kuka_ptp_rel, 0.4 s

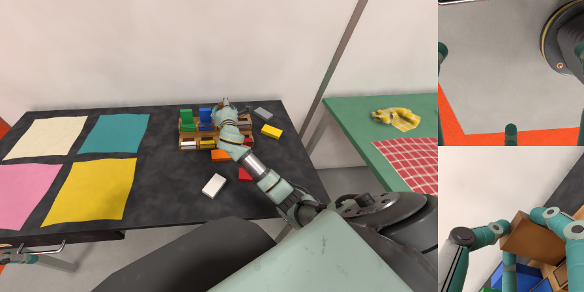R joints 19 21 -15 98 -20 -58 -108, 655 -368 966, 90 -42 -12, -11 5 -99, 36, tips 0 -9 146, 30 16 150, -31 15 149. L joints 95 74 -107 121 -123 94 -71, 378 380 951, 0 0 -100, 0 -100 0, 142, tips 0 82 147, 71 -41 147, -71 -41 147. Torso joints 417. Base. Head -28 49. Camera 94 -36 1449, 58 -32 -75, -48 -88 0

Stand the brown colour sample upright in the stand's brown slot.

R: PTP_REL {A1 -0.29, A2 -0.19, A3 -0.16, A4 -0.85, A5 -1.23, A6 0.87, A7 0.79}
R: GRIP(21.0)
